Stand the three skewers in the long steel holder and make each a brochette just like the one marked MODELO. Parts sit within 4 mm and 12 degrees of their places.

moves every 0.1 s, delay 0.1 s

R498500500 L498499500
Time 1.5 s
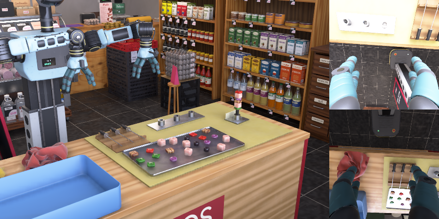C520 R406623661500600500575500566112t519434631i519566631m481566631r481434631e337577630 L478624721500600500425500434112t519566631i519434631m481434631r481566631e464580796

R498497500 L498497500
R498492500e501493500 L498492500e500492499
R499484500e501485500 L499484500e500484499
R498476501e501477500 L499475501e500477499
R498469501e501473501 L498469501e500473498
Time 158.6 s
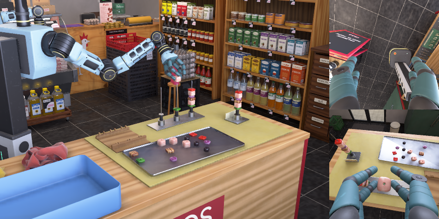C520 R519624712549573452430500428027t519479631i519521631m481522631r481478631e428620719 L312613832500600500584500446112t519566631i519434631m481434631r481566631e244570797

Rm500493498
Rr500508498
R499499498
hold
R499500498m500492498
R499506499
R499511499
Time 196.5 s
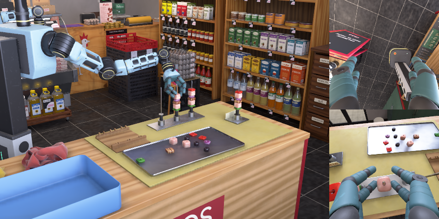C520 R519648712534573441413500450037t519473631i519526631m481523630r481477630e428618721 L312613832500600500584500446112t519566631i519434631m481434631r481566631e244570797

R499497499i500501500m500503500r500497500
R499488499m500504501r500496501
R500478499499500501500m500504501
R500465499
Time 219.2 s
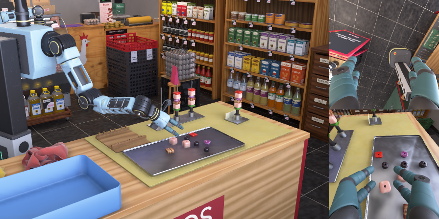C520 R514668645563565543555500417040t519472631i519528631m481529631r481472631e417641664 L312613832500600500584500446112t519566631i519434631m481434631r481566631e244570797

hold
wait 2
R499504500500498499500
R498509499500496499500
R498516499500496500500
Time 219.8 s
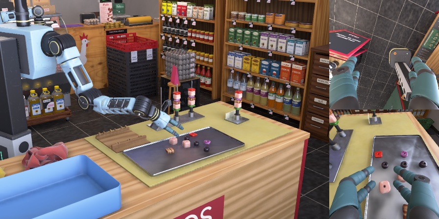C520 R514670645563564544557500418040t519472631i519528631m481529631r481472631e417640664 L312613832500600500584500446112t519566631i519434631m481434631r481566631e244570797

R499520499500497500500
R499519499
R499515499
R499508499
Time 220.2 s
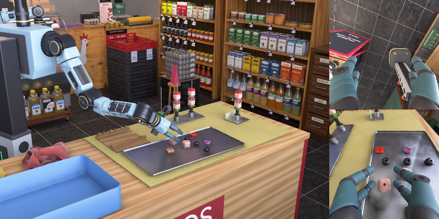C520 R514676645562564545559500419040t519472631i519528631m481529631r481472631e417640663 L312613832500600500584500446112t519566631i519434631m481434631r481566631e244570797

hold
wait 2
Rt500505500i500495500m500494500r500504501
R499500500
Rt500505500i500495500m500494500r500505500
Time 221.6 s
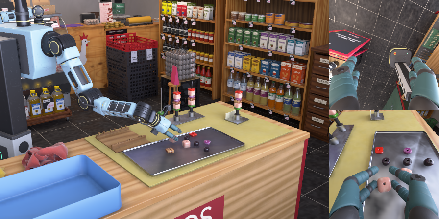C520 R514671645562565545559500419024t519479631i519519630m481523632r481478631e417640664 L312613832500600500584500446112t519566631i519434631m481434631r481566631e244570797

R492451532500501500500
R490452540500502500500m500497499r500503500
R489454544501503500500m500497499
R488455546501503500500
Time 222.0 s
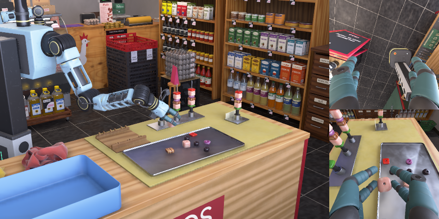C520 R511655656562565543557499418025t519479631i519521631m481523631r481478632e414643670 L312613832500600500584500446112t519566631i519434631m481434631r481566631e244570797

R488456548501503499500
R487458549501503499500m500497499r500504499
R487459550501503500500m500496499
R486460550501503500500
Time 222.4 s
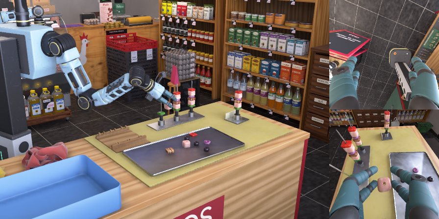C520 R507640673565565540553499415025t519479631i519521631m481522631r481478632e412645678 L312613832500600500584500446112t519566631i519434631m481434631r481566631e244570797

R486461550501503500500r500504499
R486464549
R486469546501501500500m500495499r500505499
R488479538r500505498
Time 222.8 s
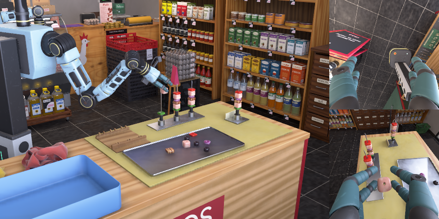C520 R502627690566565538550499414025t519479631i519521631m481522631r481478632e413644685 L312613832500600500584500446112t519566631i519434631m481434631r481566631e244570797

R491490527
R494498516
R497501508
hold
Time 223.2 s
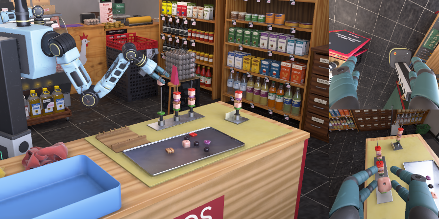C520 R499623699566564538550500413025t519479631i519521631m481522631r481478631e412645688 L312613832500600500584500446112t519566631i519434631m481434631r481566631e244570797

Rm500494498r500505499
hold
hold
Rr500506499
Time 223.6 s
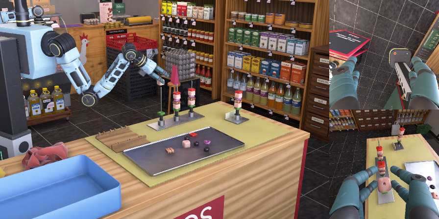C520 R499624700566564538550500414025t519479631i519521631m481522631r481478631e412645688 L312613832500600500584500446112t519566631i519434631m481434631r481566631e244570797

R500501499
R501507498
R501513498m500494499
R501516498
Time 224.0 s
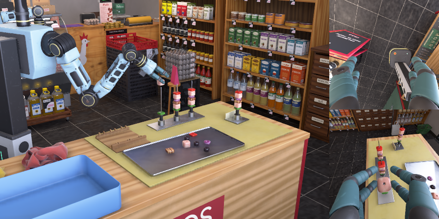C520 R499625700566564538550500414025t519479631i519521631m481522631r481478631e411645688 L312613832500600500584500446112t519566631i519434631m481434631r481566631e244570797

R500520499r500507498
R499527499
R499537499
R499548499
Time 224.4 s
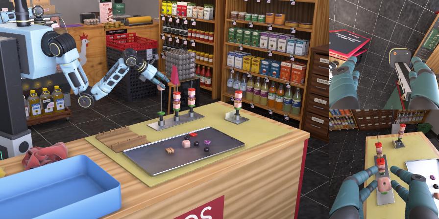C520 R500633700566564539550500414025t519479631i519521631m481522631r481478631e405647688 L312613832500600500584500446112t519566631i519434631m481434631r481566631e244570797

R499555499m500493498
R499556498
R499551498
R499539499r500507498
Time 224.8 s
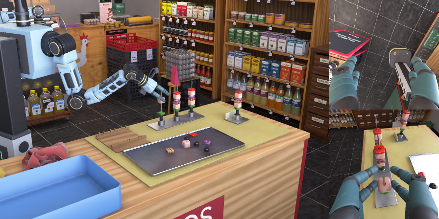C520 R500651700566564539550500414025t519479631i519521631m481522631r481478631e394649688 L312613832500600500584500446112t519566631i519434631m481434631r481566631e244570797

R499525499
R499513499
hold
Rm500493498
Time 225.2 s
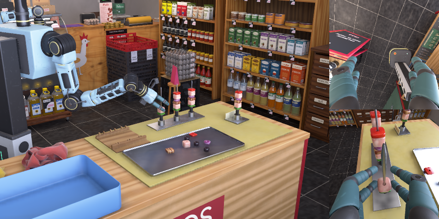C520 R500660700566564539550500414025t519479631i519521631m481522631r481479631e392649688 L312613832500600500584500446112t519566631i519434631m481434631r481566631e244570797

Rr500507498
Rm500492498
Rt500492500i500508500m500501499r500499499
Rm500502499r500497499
Ri500507500m500503499r500496499
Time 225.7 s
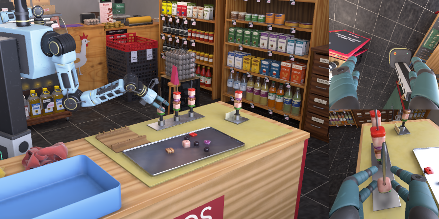C520 R499660700566564538550500414033t519475631i519524631m481522631r481478631e391649688 L312613832500600500584500446112t519566631i519434631m481434631r481566631e244570797

Rm500504499r500496499
Rm500505500r500496500
Rm500504501r500496501
R500497499m500503501
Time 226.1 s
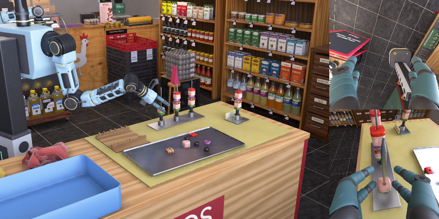C520 R499660700566564538550500414041t519471631i519529631m481527630r481473630e391649688 L312613832500600500584500446112t519566631i519434631m481434631r481566631e244570797

R500489499
R500477499
R500461499
R500448499
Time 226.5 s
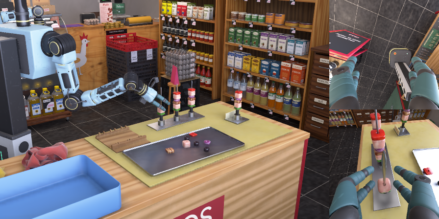C520 R500655700566564538550500414042t519471631i519529631m481529631r481471631e394649688 L312613832500600500584500446112t519566631i519434631m481434631r481566631e244570797

R500440499
R500441498
R498449493500501500500
R495462486
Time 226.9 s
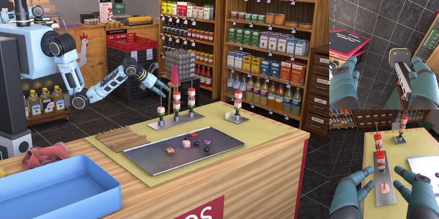C520 R500636700566564538550500413042t519471631i519529631m481529631r481471631e405647688 L312613832500600500584500446112t519566631i519434631m481434631r481566631e244570797

R492478472500502500500
R490494460501503500500
R490508449500503500500
R491518443500504500500
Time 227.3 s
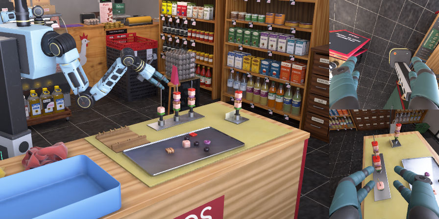C520 R497629690567564537548500412042t519471631i519529631m481529631r481471631e407647685 L312613832500600500584500446112t519566631i519434631m481434631r481566631e244570797

R494524441500504500500
R497527442500505500500
R501529443499505500500
R503531443499506500500
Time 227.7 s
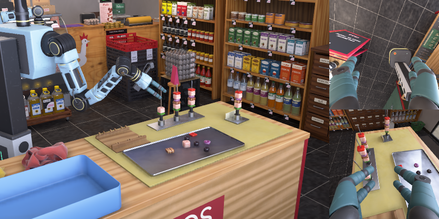C520 R496637670569564534544500410042t519471631i519529631m481529631r481471631e404648679 L312613832500600500584500446112t519566631i519434631m481434631r481566631e244570797

R506532444499506501500
R508533445500506501500
R511533446499506500500
R514534447499505500500
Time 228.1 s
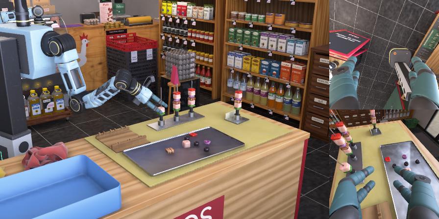C520 R498648651570564530538501408042t519471631i519529631m481529631r481471631e405647673 L312613832500600500584500446112t519566631i519434631m481434631r481566631e244570797

R516535448499505500500
R519535450499505500500
R520535453499505500500
R520532459499504500500
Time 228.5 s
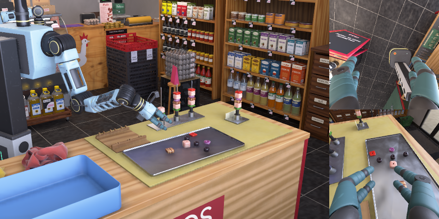C520 R504660633572564526533500406042t519471631i519529631m481529631r481471631e409644665 L312613832500600500584500446112t519566631i519434631m481434631r481566631e244570797

R515526470499503500500
R510519481
R505511490499502500500
R502505496
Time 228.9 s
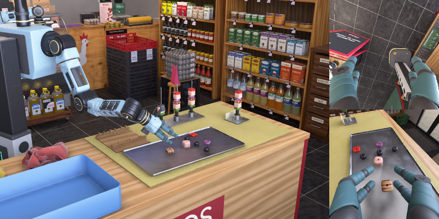C520 R510669623573565524531500405042t519471631i519529631m481529631r481471631e413641660 L312613832500600500584500446112t519566631i519434631m481434631r481566631e244570797

hold
hold
hold
R500506499500499500500
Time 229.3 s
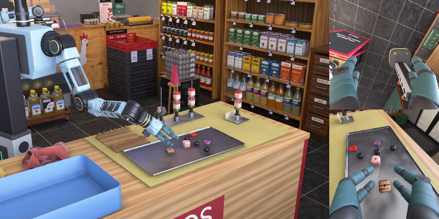C520 R510670623573565523530500405042t519471631i519529631m481529631r481471631e413641660 L312613832500600500584500446112t519566631i519434631m481434631r481566631e244570797

R501512499500498500500
R501519499
R500522499500499500500
R499520500
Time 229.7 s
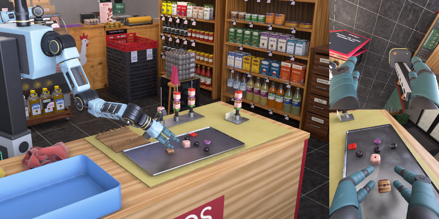C520 R511674622572565524531500405042t519471631i519529631m481529631r481471631e414641660 L312613832500600500584500446112t519566631i519434631m481434631r481566631e244570797

R499515500
R499508500
R499503499
hold
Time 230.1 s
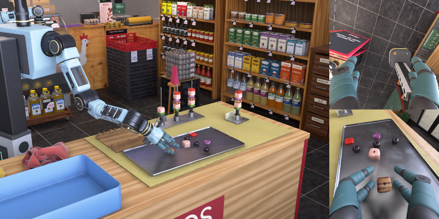C520 R511679623572565524532500405042t519471631i519529631m481529631r481471631e414641660 L312613832500600500584500446112t519566631i519434631m481434631r481566631e244570797

hold
hold
Rt500505500i500495500m500495500r500505500
hold
Rt500505500i500495500
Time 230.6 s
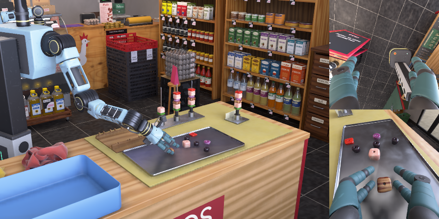C520 R511679623572565524532500405035t519475631i519526631m481527631r481473631e414641660 L312613832500600500584500446112t519566631i519434631m481434631r481566631e244570797

Rt500503500i500496500m500495500r500505500
Ri500496499m500496499r500504499
Rt500505499i500492498m500491498r500509498
R500496499t500505499i500492498m500491498r500509498
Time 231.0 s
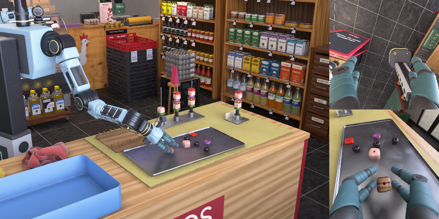C520 R510679623572565524532500405026t519479631i519521630m481523631r481476631e414641660 L312613832500600500584500446112t519566631i519434631m481434631r481566631e244570797

R500486499t500505498i500493498r500509498
R499473505500499500500t500497501i500504502m500500501r500502501
R497462515i500506502
R495457528500498500500
